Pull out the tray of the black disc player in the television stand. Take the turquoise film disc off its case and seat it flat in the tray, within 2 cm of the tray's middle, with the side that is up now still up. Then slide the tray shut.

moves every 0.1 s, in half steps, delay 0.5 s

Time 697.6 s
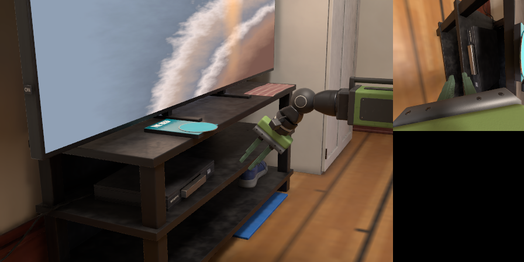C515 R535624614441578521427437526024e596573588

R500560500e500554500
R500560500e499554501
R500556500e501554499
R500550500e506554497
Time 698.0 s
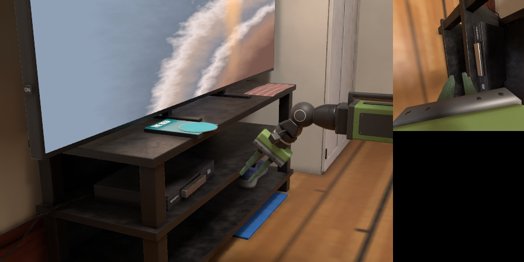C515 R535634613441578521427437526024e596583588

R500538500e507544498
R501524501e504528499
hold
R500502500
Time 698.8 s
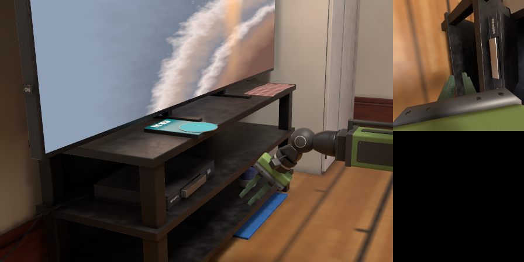C515 R535650614439577522428436526024e597599587

R480476495502498516500
R463460495500496525500
R449446495501494534500
R435442501501498534500
R425448508499504530500
R414466520499512518500
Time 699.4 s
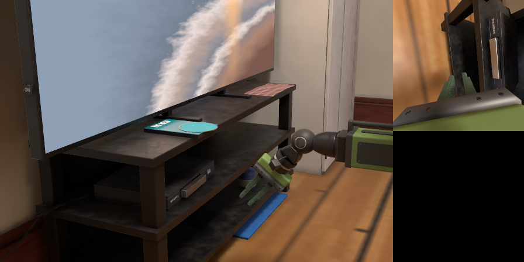C515 R534649613437575521429434525024e598599587

R409486531499518507500
R409498537500522500500
R414502537500520500500
R428504531499516499500
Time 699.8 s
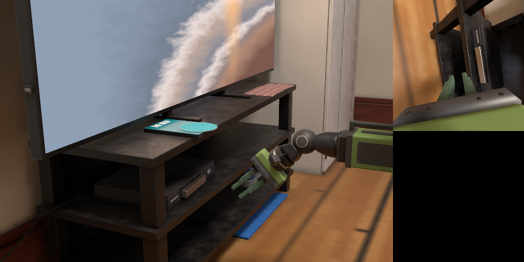C515 R524640613424562520442422524024e596599587

R445504525499510499500
R458506518500506497500
R466508515499502496500
R476512510497502494500
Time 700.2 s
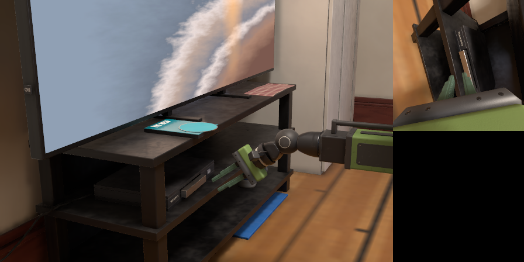C515 R508638618424559528449420530024e579599589

R487514507496500493500
R494516503497500492500
R499518501497500492500
R506518497497500492500
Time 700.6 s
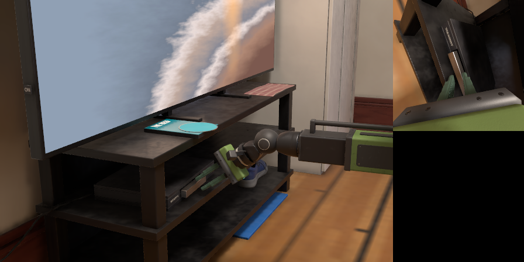C515 R498639622427560532449421534024e569599591

R513518496
R524516490
R532516487494500494507
R537516485
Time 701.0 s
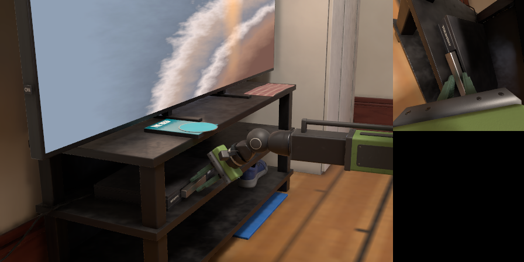C515 R496641623429563532447423535025e565598592

R534516485
R524516490
R514516494
hold
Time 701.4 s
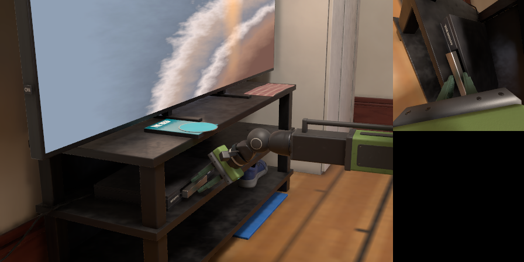C515 R498641622430564532446423534026e568599591

hold
hold
hold
hold
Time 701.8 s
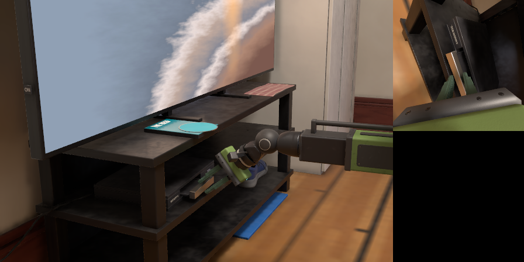C515 R503641620430564532446423535027e573599589

R504498501503498500500
R506482503511494508490
R507468504517490511475
R506462506519490512500
R497470509513494510500
R485480510507498507500
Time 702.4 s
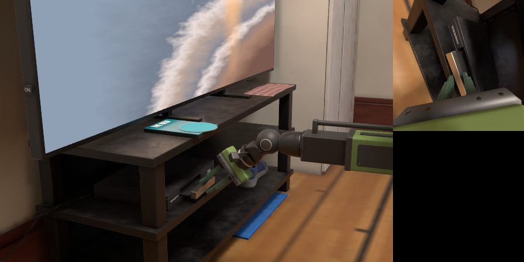C515 R503641620429563532446423534025e573599589

R471492513
R462500516500500500500
R461510518499500496500
R465518516497500492500
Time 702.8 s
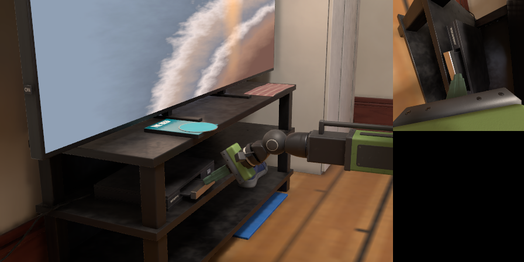C515 R504635621424555534450416523000e578599588

R476522510496500490500
R490522504496500490500
R499514501496500493500
R504508499
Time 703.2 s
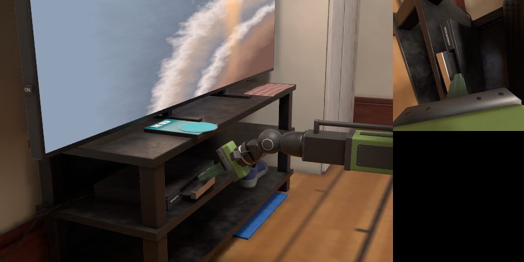C515 R498635624423554534450416522000e572599591

R508502497
R515500493500498500500
R525500488500494500500
R536500482500490500500
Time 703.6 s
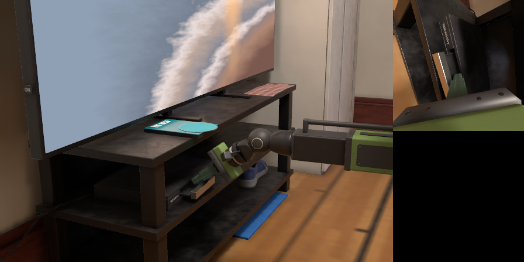C515 R495639625427560533446420524000e567599593

R552502475500484500500
R563502472501482499500
R570502468500480500500
R573502468500480500500
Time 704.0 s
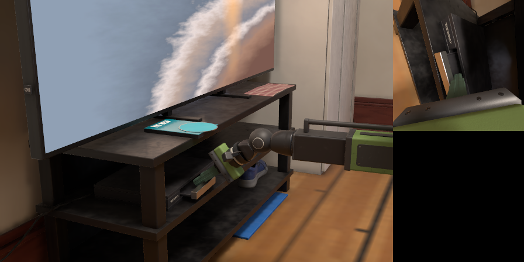C515 R497639624426560532445420524000e569599593

R572502469500480500500
R567502471501482499500
R556504476501488499500
R544504481501492499500
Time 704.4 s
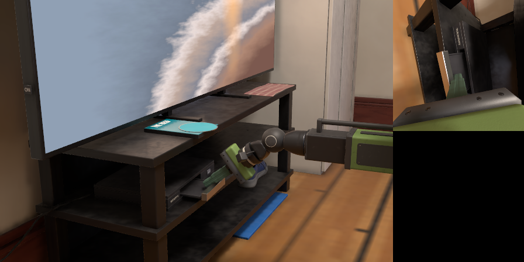C515 R507639619423560524443420518000e580599592

R532504487
R524504493
R515502495499498499500
hold
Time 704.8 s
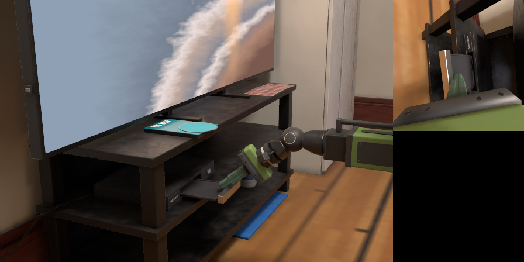C515 R518639614421559516442420512000e593599591

hold
hold
R504502501501500499500
R504492501e501490499
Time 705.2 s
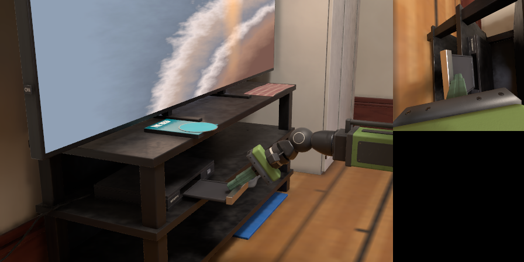C515 R522639612421560514441420511000e597599590

R504478501e501476499
R503466500e503464500
R500466500e500466500
R500480500
hold
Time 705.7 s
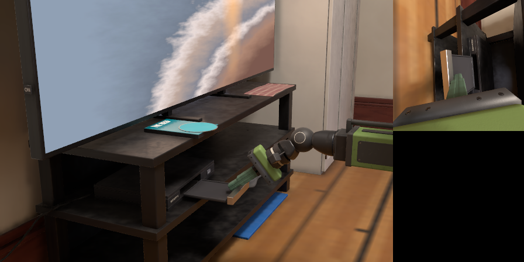C515 R522638612421560514441420511000e597598590

hold
hold
hold
R499484501502498507500
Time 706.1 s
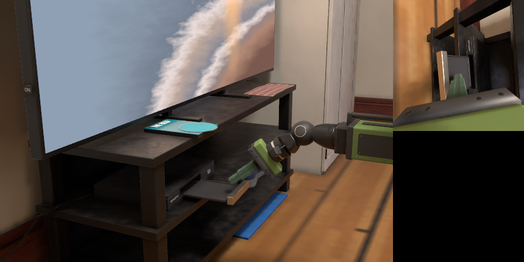C515 R523633612421560514441420510000e597593590

R497468506503494517500
R494446509505492527500
R489430512503488534524
R486416512503486540500
R486406512504486542500
R487398507504486545500
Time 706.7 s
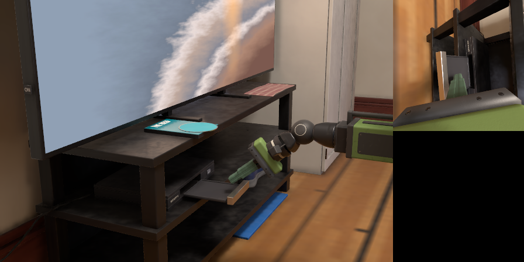C515 R523632612420558514443419510000e599593591

R490396502504486545500
R496398496502486544500
R500404492502488541500
R500420492501490534500
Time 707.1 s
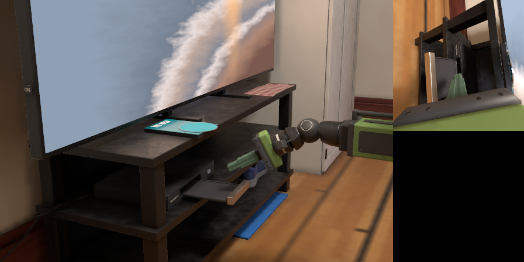C515 R521620614409540508460408504000e603593595

R499438496499492527500
R497462497
hold
hold
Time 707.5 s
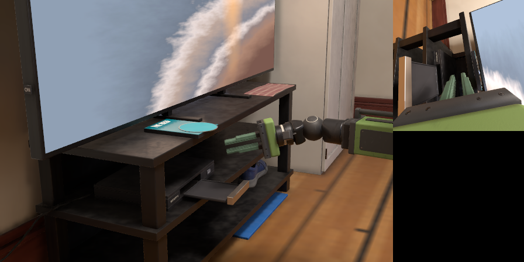C515 R519603614401515501485401500024e606593599

hold
hold
R492498503500508500500
R483498506500518500500
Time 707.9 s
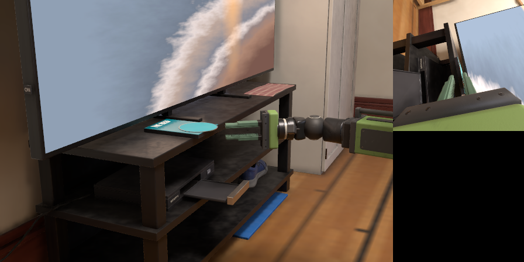C515 R519593613400501497499400500024e606593600

R470496510501528501500
R466496512500534503500
R469496509499534501500
R476496507499528501500
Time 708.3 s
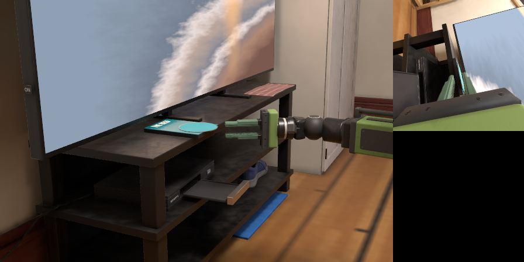C515 R519593613400500498500400500024e606593600

R477498506500518500500
R479498507
R485500505500504500500
hold
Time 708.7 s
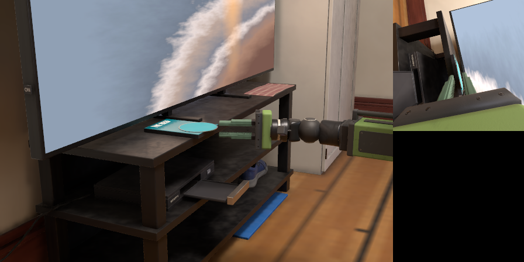C515 R513592615401499516501400500024e601593591

hold
R500498500500500500476
hold
hold
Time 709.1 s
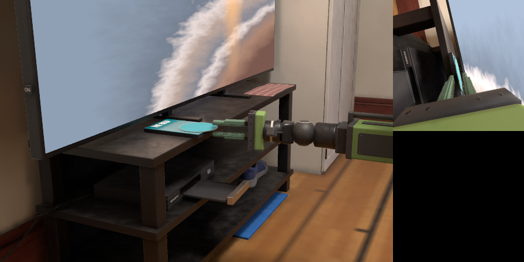C515 R509592616403499524501400500024e597593588

R500500500
hold
hold
R507494498501494501500
